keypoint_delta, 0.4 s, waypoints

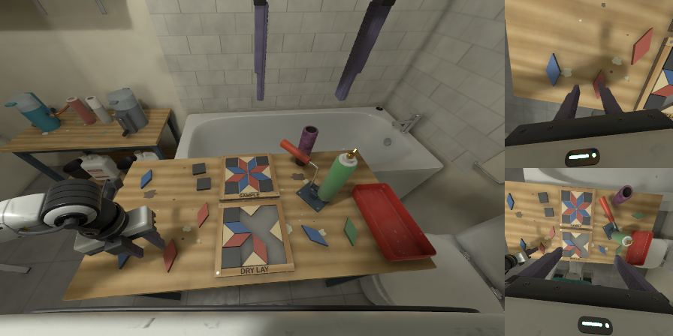R 83 135 285, 0 100 0, 100 0 0, 128. L -282 500 130, 1 100 0, 92 -1 40, 46. Base. Head 0 50. Camera 565, 0 77 64, 100 0 0

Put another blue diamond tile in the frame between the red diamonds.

R500500500500500501500500501 L404520505494501507501500494 E500499
